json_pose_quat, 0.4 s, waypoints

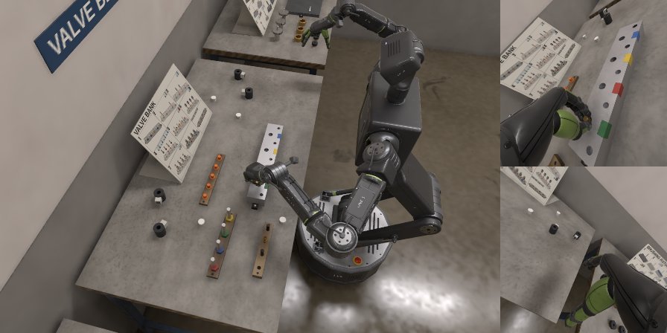R 334 -471 219, -1 -1 -100, 100 0 -1, 96, tips 15 -12 123, 23 106 124, 6 106 125, -10 40 66, -21 39 60. L 448 253 65, 5 -2 -100, -78 63 -5, 4, tips 15 -38 124, 24 -57 126, 6 -56 125, -10 -43 56, -22 -42 51. Base. Camera 281 1034 1212, 15 -59 -80, -97 -24 -1
{"right": {"position": [0.334, -0.471, 0.219], "rotation": [0.001, -0.707, -0.707, 0.005], "gripper": 0.096, "thumb": [0.015, -0.012, 0.123], "index": [0.023, 0.106, 0.124], "middle": [0.006, 0.106, 0.125], "ring": [-0.010, 0.040, 0.066], "little": [-0.021, 0.039, 0.060]}, "left": {"position": [0.448, 0.253, 0.065], "rotation": [0.017, -0.430, 0.903, -0.017], "gripper": 0.004, "thumb": [0.015, -0.038, 0.124], "index": [0.024, -0.057, 0.126], "middle": [0.006, -0.056, 0.125], "ring": [-0.010, -0.043, 0.056], "little": [-0.022, -0.042, 0.051]}, "base": [0.000, 0.000, 0.000]}

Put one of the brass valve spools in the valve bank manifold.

{"right": {"rotation": [0.000, -0.707, -0.707, 0.001], "middle": [0.005, 0.106, 0.125], "ring": [-0.010, 0.039, 0.067]}, "left": {"position": [0.447, 0.254, 0.070], "rotation": [0.017, -0.429, 0.903, -0.018], "gripper": 0.028, "thumb": [0.015, -0.024, 0.124], "index": [0.024, -0.067, 0.125], "middle": [0.006, -0.068, 0.125], "ring": [-0.010, -0.041, 0.060], "little": [-0.021, -0.040, 0.054]}}
